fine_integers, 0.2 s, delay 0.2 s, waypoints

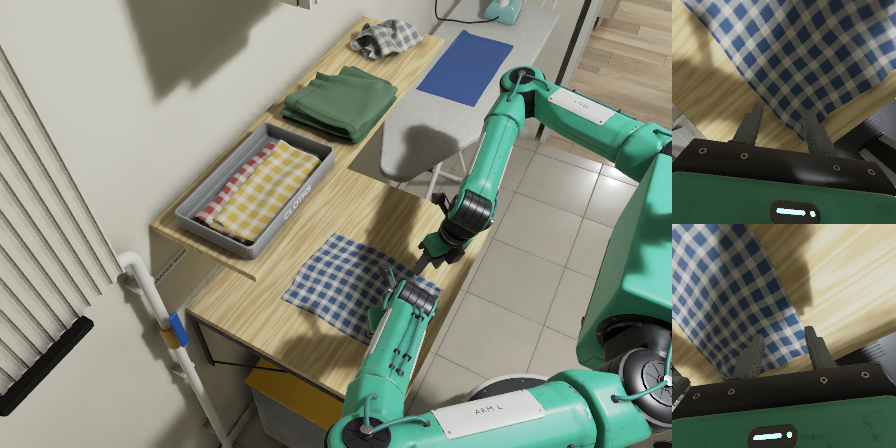R 470 -27 66, 28 14 -95, -47 -85 -26, 50. L 484 173 67, 28 -16 -95, -77 -63 -12, 50. Base. Camera 285 716 1110, 32 -55 -77, -87 -50 -1
47009,-2694,6647,-28104,7567,-3417,5034,48390,17288,6715,27656,-13446,5079,5033,0,0,0

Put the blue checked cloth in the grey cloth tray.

47871,-2753,6644,-27411,9662,-2530,5034,49152,17279,6679,27130,-14790,4377,5033,0,-6,-3
